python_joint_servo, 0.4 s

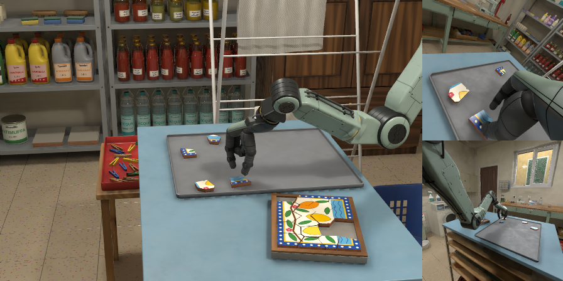R joints -45 27 91 -35 -100 65, 585 359 58, 4 8 -100, 87 -49 0, 16, tips 19 31 149, 20 80 150, 8 52 90, -13 48 80. Torso joints 635. Base. Camera 52 1732 758, 38 -84 -39, -91 -41 1
arm.servo_j([-0.791, 0.477, 1.592, -0.604, -1.750, 1.128])
arm.gripper.move(0.016)
arm.move_thumb(0.019, 0.031, 0.149)
arm.move_index(0.020, 0.080, 0.150)
arm.move_middle(0.008, 0.052, 0.090)
arm.move_ring(-0.013, 0.048, 0.080)
torso.move(0.635)
base.move(0.000, 0.000, 0.000)

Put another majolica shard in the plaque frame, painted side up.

arm.servo_j([-0.825, 0.573, 1.423, -0.694, -1.893, 1.423])
arm.move_thumb(0.019, 0.032, 0.149)
arm.move_index(0.020, 0.081, 0.150)
